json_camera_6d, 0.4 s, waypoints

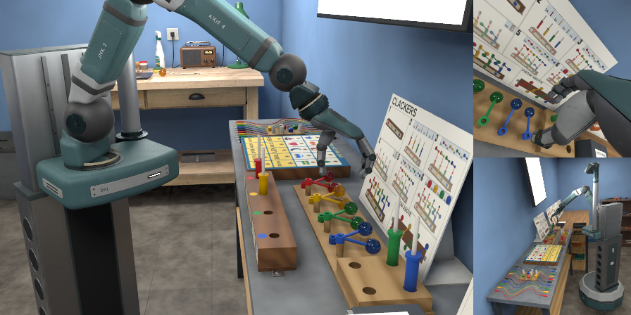R 224 27 1000, 3 96 27, 98 2 -21, 65, tips 15 7 124, 24 86 125, 7 87 125. Base. Camera 541, -2 -95 -32
{"arm": {"position": [0.224, 0.027, 1.000], "rotation": [0.211, -0.273, 0.939, 0.977, 0.025, -0.212], "gripper": 0.065, "thumb": [0.015, 0.007, 0.124], "index": [0.024, 0.086, 0.125], "middle": [0.007, 0.087, 0.125]}, "base": [0.000, 0.000, 0.000]}

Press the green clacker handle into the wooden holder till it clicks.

{"arm": {"position": [0.300, 0.050, 0.876], "rotation": [0.403, -0.300, 0.865, 0.915, 0.108, -0.389], "gripper": 0.064, "thumb": [0.015, 0.007, 0.124], "index": [0.024, 0.086, 0.125], "middle": [0.007, 0.087, 0.125]}, "base": [0.000, 0.000, 0.000]}
